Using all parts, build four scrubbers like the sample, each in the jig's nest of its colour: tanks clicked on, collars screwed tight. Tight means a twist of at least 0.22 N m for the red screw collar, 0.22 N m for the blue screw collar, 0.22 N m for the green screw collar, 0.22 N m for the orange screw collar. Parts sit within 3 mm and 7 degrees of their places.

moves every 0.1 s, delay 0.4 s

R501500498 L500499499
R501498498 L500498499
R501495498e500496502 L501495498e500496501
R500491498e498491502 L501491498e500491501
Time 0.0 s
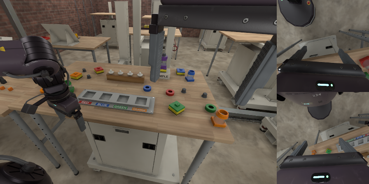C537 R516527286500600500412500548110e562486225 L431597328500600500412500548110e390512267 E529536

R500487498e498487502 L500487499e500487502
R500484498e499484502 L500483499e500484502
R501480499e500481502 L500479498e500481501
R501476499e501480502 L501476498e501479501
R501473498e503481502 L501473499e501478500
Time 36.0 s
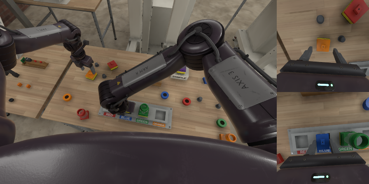C563 R480658310506595531598500481043e534551305 L417658370500600500593500463071e406551304 E502562

R502508499501500500500 L502518499
R501507500e502510500 L501520499
Re505512500 L501516498
R501501500 L501509498501500500468
R502501500501500500500 L501503498
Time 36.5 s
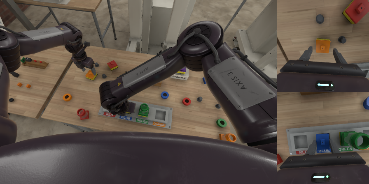C563 R480661310506595532598500481043e533553305 L417664370500600500593500464071e408555305 E502562

R502502498503500500500e497506498
R501504498504500499500e495507498
R500506498505500499500
R500505498
R501504498502500500500
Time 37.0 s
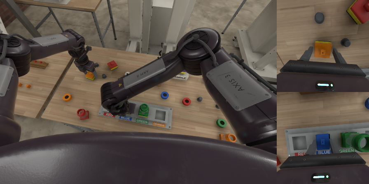C563 R480663310506594534598500481043e534556305 L417668370500600500593500464055e410559305 E502562

R502503499
R501501499500500500500
hold
hold
R501500499500500500529 L501499498
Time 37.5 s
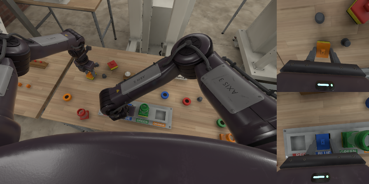C563 R480665310507592539598500481044e532559304 L417668370500600500593500464043e410558305 E502562

hold
hold
hold
hold
hold
R501496499
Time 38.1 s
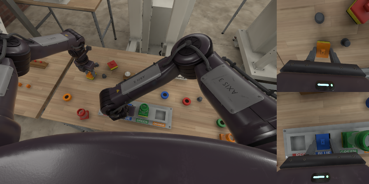C563 R480665310507592538598500481066e532559304 L417668370500600500593500464043e410558305 E502562

R501488499
R501478499 L502496497
R501468498 L503488496
R503462499e507476504 L507480494
R507462501 L516474488
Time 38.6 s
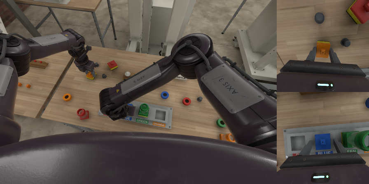C563 R480662310507592538598500481072e532558304 L417668370500600500593500464043e410558305 E502562

R515469504499500500500e512465503 L526472482499499501500
R527479509497500500500e520460502 L535476477499498501500
R538489514497500501490e536471503 L541481474499498500500
R545496516496500501500e547484502 L543485473499498500500
R548500518496500501500 L544487473499498500500
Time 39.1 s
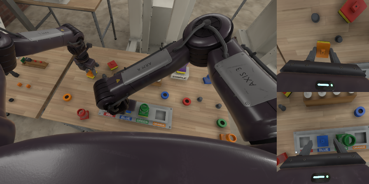C563 R483645311507592538598500481072e537544306 L424658366500600500593500464043e405551303 E502562

R548503518496500501500 L544488472498498500500
R548503518496500501500 L543487472499498500500
R548503518496500500500 L543488471499498500500
R548503517496499500500 L543488471499498500500e516495509
R548503517496499501500e547504484 L543488471499498501500e521495509
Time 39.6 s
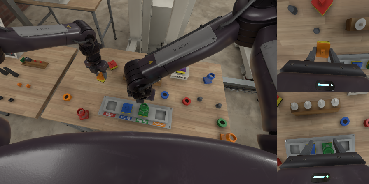C563 R506643321506595531598500481062e561533306 L446649352500600499595500468043e403547302 E502562

R549503518496500501500e546509481 L544487472499498501500e524495512
R549504518496500501500e542514480 L544488472499498500500e529491510
R548503519496500501500e538516479 L543488472499498500500e528491509
R548503518496500501500e531516480 L543488472499498500500e532488509
R547503518496500500500e523510483 L542488472499498500500e535489508
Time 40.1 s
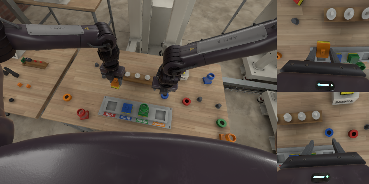C563 R532645331504597523598500482062e588534298 L470643337499600497596500472043e411545307 E502562

R546503517496500500500e517509487 L541489472499498500500e537489506
R546503518496500501500e513510489 L542491471499498500500e538491505
R547503518496500501500e508507493 L542494472499498500500e540496503
R547502518496500500500 L542498473499498500500e541501501
R546502518496499500500 L541501473e538506500
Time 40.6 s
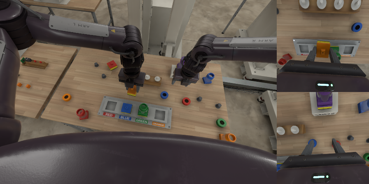C563 R561647343502599515598500482062e603541287 L496637321499600496597500476043e428538311 E502562

R546502518497499500500 L538507474499498499500
R545502518497500500500 L531519479
R543502517496500500500e488513513 L523529483
R540502516496500500500e484515516 L516534488500499500500
R535503513497500500500 L511533491
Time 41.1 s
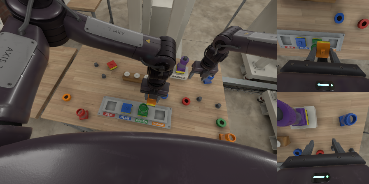C563 R584649352501600508599500483062e605543285 L516637308498600494598500479043e449539312 E502562

R528500510498500500500 L508528493
R520498507499500500500 L505520495
R512499503e485514510 L502514496
R506499501e488513507 L500507497e502509499
L499503498
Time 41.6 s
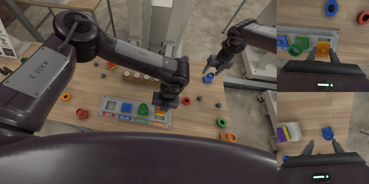C563 R605650361500600501599500483062e598547291 L525653302498600493598500481043e460550309 E502562

hold
hold
hold
R499499497
L499499499
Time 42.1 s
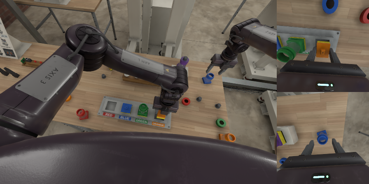C563 R610651363500600501599500483062e596552294 L526659301498600494598500480043e462555308 E502562

R498499497 L498499499
R496498497 L497499500
R496498497 L497500500
hold
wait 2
R498505496499499500500 L498503498
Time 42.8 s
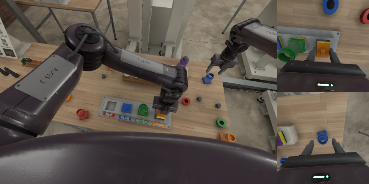C563 R609651363500600501599500483062e596552293 L526659301498600494598500480043e461555309 E502562

R497512494499497500500 L497507497
R497518495500497500500 L497508497
R498522496 L498506499
R498522496500499500500 L499503500
R498520497 L500501500
R499513498 L499501499501499499500
